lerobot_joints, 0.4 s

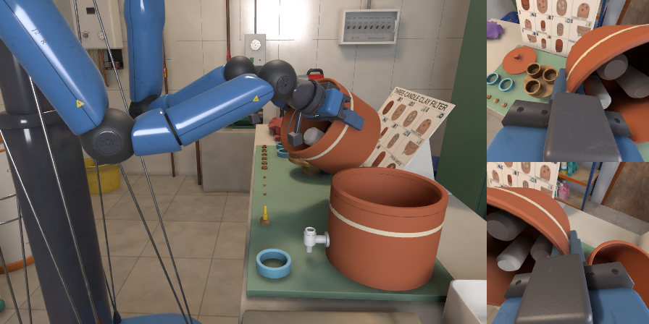R joints -35 18 94 9 -50 -23, 599 182 1057, 65 60 -46, 74 -63 22, 11. L joints -6 -14 132 -43 -71 28, 477 320 1058, 67 58 -46, 54 -81 -23, 11. Torso joints 744. Base. Camera 610 -586 1223, -32 89 -33, 94 33 -1
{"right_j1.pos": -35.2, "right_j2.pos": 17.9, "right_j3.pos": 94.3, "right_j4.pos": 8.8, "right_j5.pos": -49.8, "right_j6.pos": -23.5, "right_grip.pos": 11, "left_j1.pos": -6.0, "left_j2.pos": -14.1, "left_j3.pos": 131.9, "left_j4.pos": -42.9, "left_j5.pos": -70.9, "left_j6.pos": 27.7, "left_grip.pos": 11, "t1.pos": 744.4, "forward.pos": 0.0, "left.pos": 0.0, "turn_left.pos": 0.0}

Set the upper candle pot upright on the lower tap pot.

{"right_j1.pos": -35.3, "right_j2.pos": 25.1, "right_j3.pos": 97.9, "right_j4.pos": -4.1, "right_j5.pos": -70.3, "right_j6.pos": -10.6, "right_grip.pos": 0, "left_j1.pos": 0.7, "left_j2.pos": 0.0, "left_j3.pos": 133.9, "left_j4.pos": -23.0, "left_j5.pos": -85.4, "left_j6.pos": 6.0, "left_grip.pos": 0, "t1.pos": 745.1, "forward.pos": 0.0, "left.pos": -0.2, "turn_left.pos": 0.0}
